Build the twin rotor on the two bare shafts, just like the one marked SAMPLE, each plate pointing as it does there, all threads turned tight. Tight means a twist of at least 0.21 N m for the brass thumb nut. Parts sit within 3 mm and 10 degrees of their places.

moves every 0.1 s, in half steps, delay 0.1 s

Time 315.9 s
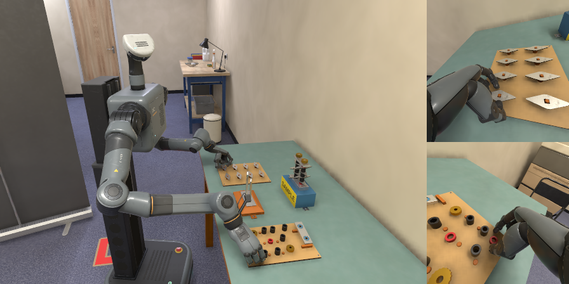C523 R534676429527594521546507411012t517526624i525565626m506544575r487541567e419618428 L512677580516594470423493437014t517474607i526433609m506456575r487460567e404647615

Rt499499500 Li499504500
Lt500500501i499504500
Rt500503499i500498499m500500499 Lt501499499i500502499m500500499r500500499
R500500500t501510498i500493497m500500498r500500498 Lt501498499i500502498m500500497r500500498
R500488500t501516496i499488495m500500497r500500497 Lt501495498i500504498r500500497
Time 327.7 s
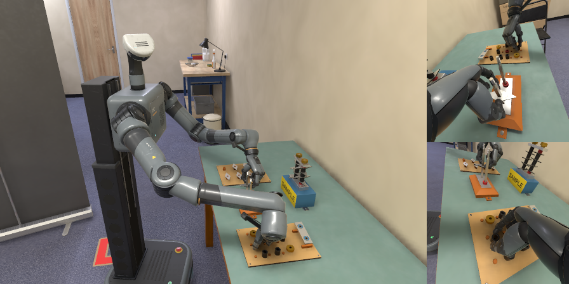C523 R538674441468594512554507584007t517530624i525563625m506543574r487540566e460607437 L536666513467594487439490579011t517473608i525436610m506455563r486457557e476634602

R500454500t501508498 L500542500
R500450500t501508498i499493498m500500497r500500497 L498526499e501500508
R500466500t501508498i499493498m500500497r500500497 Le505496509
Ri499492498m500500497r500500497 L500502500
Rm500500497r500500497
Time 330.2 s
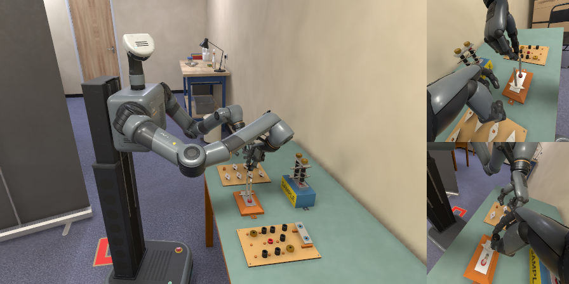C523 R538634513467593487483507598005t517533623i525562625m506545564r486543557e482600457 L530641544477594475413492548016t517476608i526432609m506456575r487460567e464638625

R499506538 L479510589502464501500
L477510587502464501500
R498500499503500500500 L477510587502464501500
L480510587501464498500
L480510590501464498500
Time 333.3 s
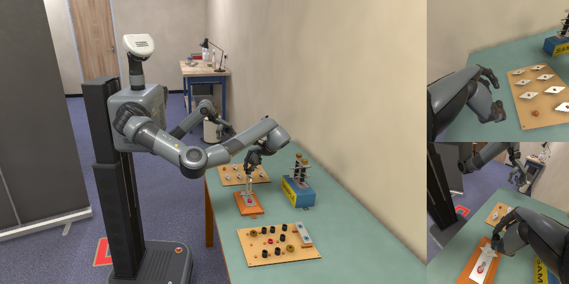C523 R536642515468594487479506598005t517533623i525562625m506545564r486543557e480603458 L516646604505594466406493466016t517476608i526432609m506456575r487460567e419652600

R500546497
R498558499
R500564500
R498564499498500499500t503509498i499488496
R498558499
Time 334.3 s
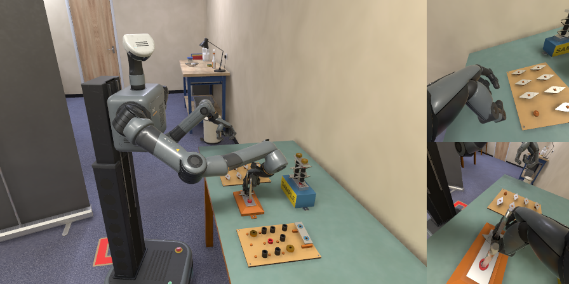C523 R536667515468594487479506597004t517533623i525562625m506545564r486543557e479611463 L516646604505594466406493466016t517476608i526432609m506456575r487460567e419651600

hold
Rt501505499i499494498
R501498498t500501500i500499500
Rt500499500i500501500
R500494500t500498500i500501500
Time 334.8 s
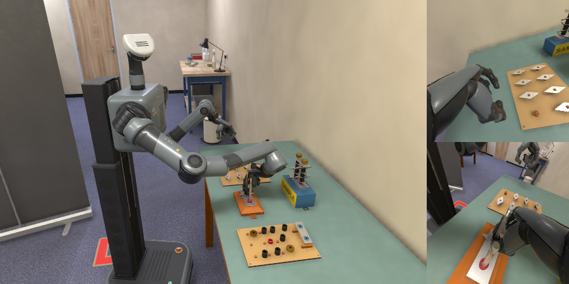C523 R536667514468594487479507597006t517532624i525564625m506545564r486543557e479611463 L516646604505594466406493466016t517476608i526432609m506456575r487460567e419651600

R500466500t500497500i500501500
R500434500t500497500i500502500
R502410501t500495500i500504500m500499504r500499504
R500398503i500502500m500500506r500498506e510462482
R505398509502502501500m500500506r500498507e515458489
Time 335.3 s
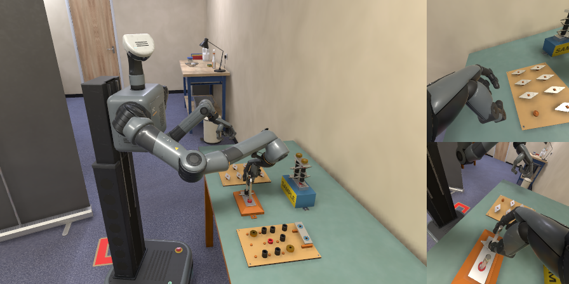C523 R536648514469594487479507597013t516527624i525567625m506545567r487542560e480605458 L516646604505594466406493466016t517476608i526432609m506456575r487460567e419651600

R512412520502508501500m500500506r500499505
R519454531499520502500m500499505r500500504
R522494539499532502500m500499504
R525516539500538500500r500500502
R525522539500538500500
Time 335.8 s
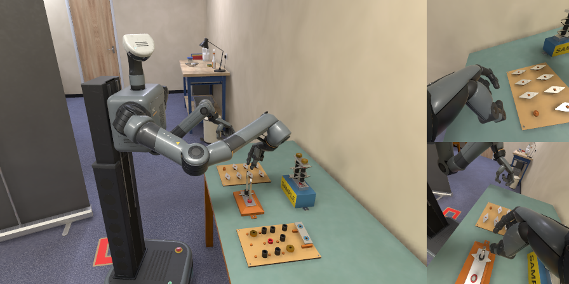C523 R541638523466594494500507600013t516526624i525567625m506544574r487541566e482602460 L516646604505594466406493466016t517476608i526432609m506456575r487460567e419652600

R522524539500538500500
R522524539498540499500
R522524539498540499500
R522524539501538498500
R519520534501532498500
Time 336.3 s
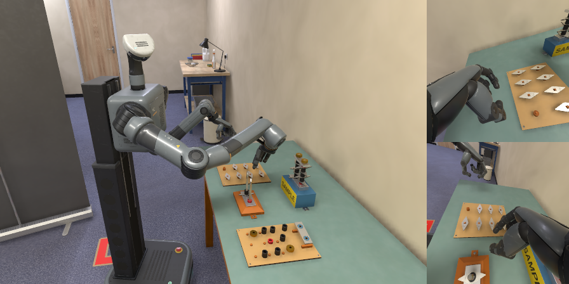C523 R547644535465594506536507593013t516526624i525567625m506544574r487540567e481607462 L516646604505594466406493466016t517476608i526432609m506456575r487460567e419652600

R514516524498524499500
R507510514500514497500
hold
hold
hold
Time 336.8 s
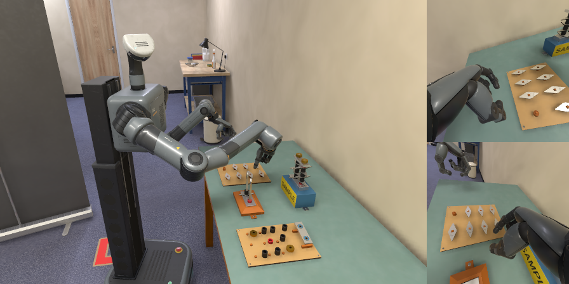C523 R549646538467594510547507588013t516526624i525567625m506544574r487540567e480608462 L516646604505594466406493466016t517476608i526432609m506456575r487460567e419652600

hold
Rt500495501i500506501
Rt500484502i502518502
Rt500471500i503530500
Rt500467497i503531497
Rt500475496i502521496
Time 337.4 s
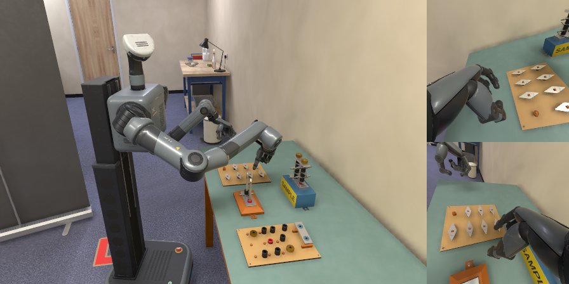C523 R549646538467594510547506588045t516506625i527590627m506544574r487540567e480608462 L516646604505594466406493466016t517476608i526432609m506456575r487460567e419652600

hold
hold
Ri500501500
hold
R496502502499504502500t501512502i499489502
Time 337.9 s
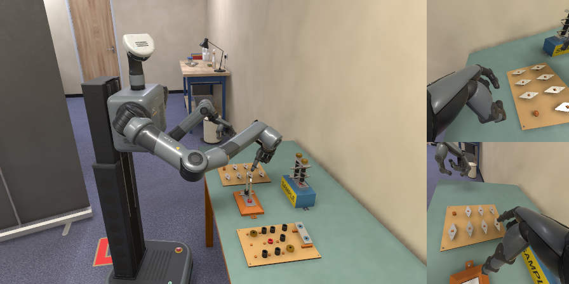C523 R549646538467594510547506588072t516487622i529606623m506544574r487540567e480608462 L516646604505594466406493466016t517476608i526432609m506456575r487460567e419652600

R488506505499514502500t500517501i498484501
R480512509498526499500t501517497i499485499
R471516513498534499500t500513490i499489492
R467518514500536500500t500513485i499489485
R466518516500536500500t500511488i499489486 L500500500
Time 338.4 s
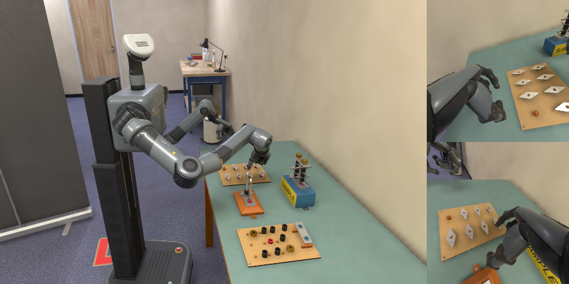C523 R543649541470594517567507574036t517511614i527583617m506544574r487540567e473614456 L516646604505594466406493466016t517476608i526432609m506456575r487460567e419652600

R467518514500538500500t500511493i499490491
R464518515500538500500t500500499i500500501
R464518515498538499500t500504499i500496499m500500499r500500498
R466520516498538499500t500503500i500496500m500500501r500499500
R465518518500536500500t500502499i500496498m500500501r500499500
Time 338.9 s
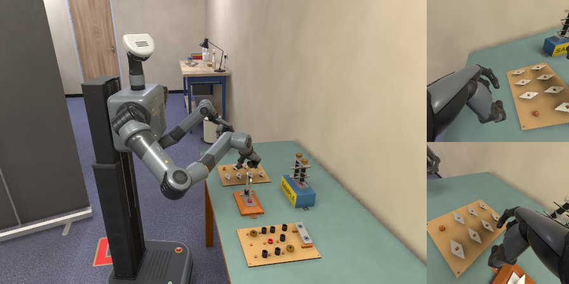C523 R534654545479594527589507546023t517520608i526573609m506544574r487540566e463622452 L516646604505594466406493466016t517476608i526432609m506456575r487460567e419652600

R465518518499536502500i500498500m500500501r500500501
R466518516498538499500
R466518516498538499500t500502500i500497499m500500499r500501499
R466518516498538499500i500499500m500500499r500501500
R465518518500536500500i500498499r500500499
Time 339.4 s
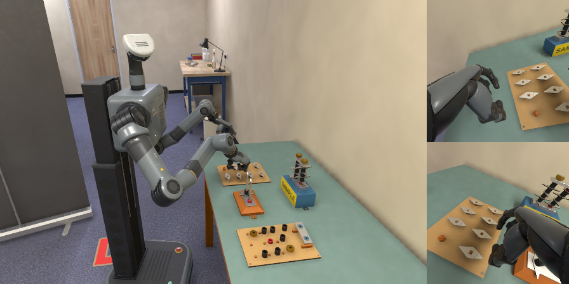C523 R525658550490594533599507511019t517521607i526570609m506544574r487541566e455632456 L516646604505594466406493466016t517476608i526432609m506456575r487460567e419652600

R465520518500536500500i500501500m500500501r500500501e478528526
R466522516497536500500m500500501
R469524516497536500500
R473526514498538499500
R475528511498534499500
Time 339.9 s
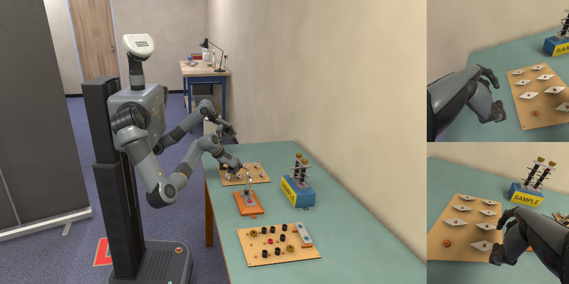C523 R517664554502594535597507476019t517522607i526571609m506544575r487541567e449640465 L516646604505594466406493466016t517476608i526432609m506456575r487460567e419652600

R484528507498528499500
R492520504500520500500
R497510500
hold
hold
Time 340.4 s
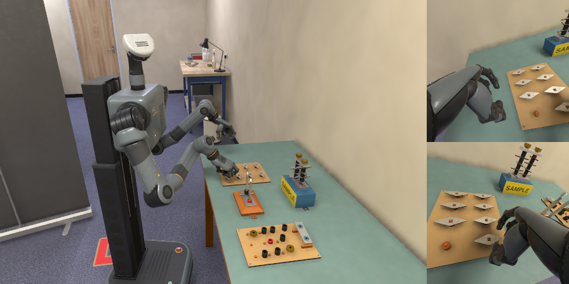C523 R515668555507594534592508461019t517522607i526571609m506544575r487541567e446643470 L516646604505594466406493466016t517476608i526432609m506456575r487460567e419652600

R505512507
R509524515497498500500
R509528515
R504526511
R501516506
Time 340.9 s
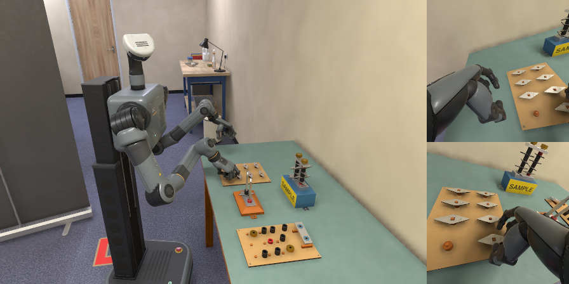C523 R516673557506594533592507462019t517522607i526571609m506544575r487541567e447643472 L516646604505594466406493466016t517476608i526432609m506456575r487460567e419652600

hold
hold
hold
R500502500t500505500i500496500
R499504502501500498500e502498494
Ri500496500
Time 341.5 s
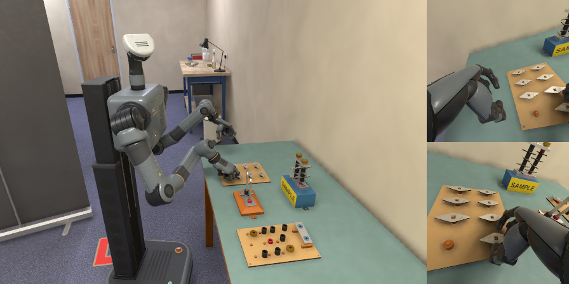C523 R516675558507594533592507462014t517525608i526568609m506544575r487541567e446644472 L516646604505594466406493466016t517476608i526432609m506456575r487460567e419652600

Ri500496500
Rt500497500i500496500
Ri500496500
Ri500496500
Rt500503499i500498499m500500499r500500499
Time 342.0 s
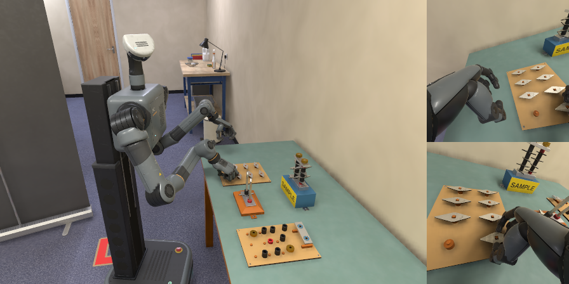C523 R516675558507594533592507462013t517523608i525562609m506544575r487541567e447643472 L516646604505594466406493466016t517476608i526432609m506456575r487460567e419652600

Rt501505499i500498499m500500497r500500497
Rt501506499i500498499
R500494500t500505499i499495498m500500497r500500497
R500486500m500500497r500500497
R500476500t500506498i499493497m500500497r500500497
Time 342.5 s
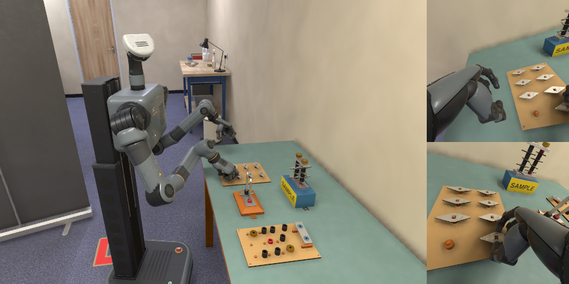C523 R516673558507594533592507462011t517526608i525564609m506544571r487541563e447643472 L516646604505594466406493466016t517476608i526432609m506456575r487460567e419652600

R500468500i500492497m500500497r500500497
R500460500t501508497i499492496m500500497r500500497
R500460503i499491496m500500497
R502474501m500500497r500501497
Rm500500497
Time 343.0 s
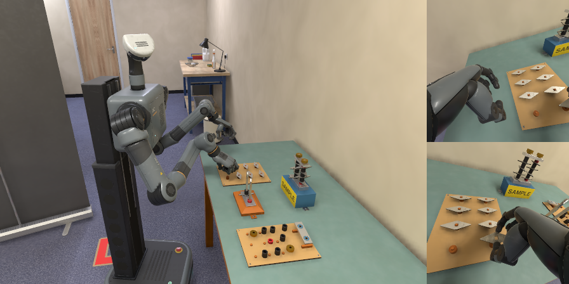C523 R516665558507594533592507462011t517526609i525563609m506544567r487541559e449643473 L516646604505594466406493466016t517476608i526432609m506456575r487460567e419652600

Rt501509496
Rm500501498r500501499
R500496497 L500502497t500502500i500498500
R507476479502500501500i499490495 L508516484500492500500e488498518
R516456459e509488474 L518532466500484500500e481496536
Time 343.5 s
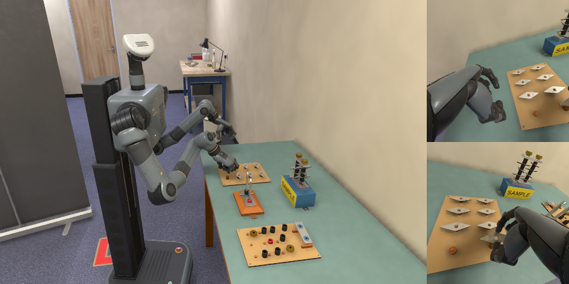C523 R517662556507594534592507462012t517526608i525563609m506545564r486542557e449643472 L517648602506594466407493463018t517477608i526430609m506456575r487460567e418651601

R523438441499500502500t501510496e512482466 L525544451500478500500e484496544
R527428429e512480463 L530554442500474500500e496496546
R528428422500500503500 L531562440500472500500e509496546
R529434418 L527562445500472500500e520496542
R533444413499498502500 L519556461500476500500e517496530
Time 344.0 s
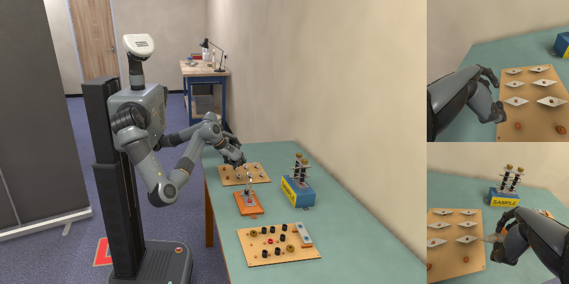C523 R524644537505594534592508463012t517526608i525563609m506545564r486543557e451637461 L525663588513594469419493442019t517478608i526430609m506456575r487460567e418650613

R532454407499498502500 L509546479498482499500e504500508
R533468403500500503500 L502528491
R534480399
R536492397499500502500
R535502402
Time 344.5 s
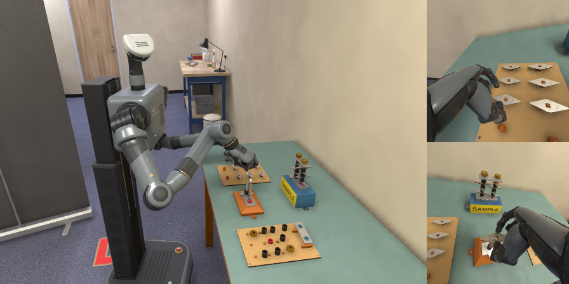C523 R534637510503594533593510463012t517526608i525563609m506545564r486543557e447632450 L526669585516594470423493436019t517478608i526430609m506456575r487460567e419650614

R530510416
R522512435499500502500
R512506463
hold
hold
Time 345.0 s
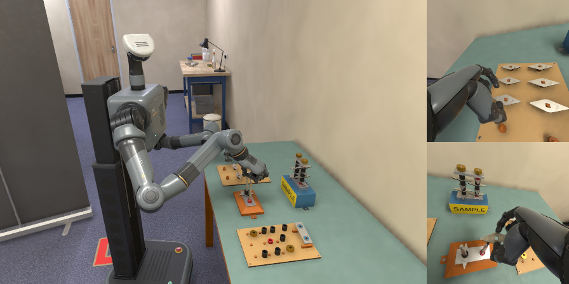C523 R539639496502595532593511464012t517526608i525563609m506545564r486543557e444630445 L526669585516594470423493436019t517478608i526430609m506456575r487460567e418650614

hold
hold
hold
R494504513500500497500 L502518494
R490510525499500494500 L505534491
R491512521499500494500t502510496 L505536491
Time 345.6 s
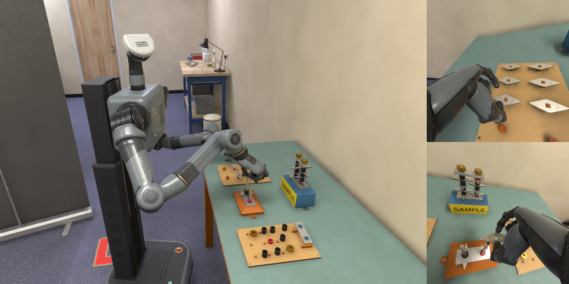C523 R538640498504595532593509463012t517526608i525563609m506545564r486543557e443631446 L526672584516594470423493436019t517478608i526430609m506456575r487460567e418650614

R493512512 L503530490
R495514506 L502518491
R499514502
R500510500
hold
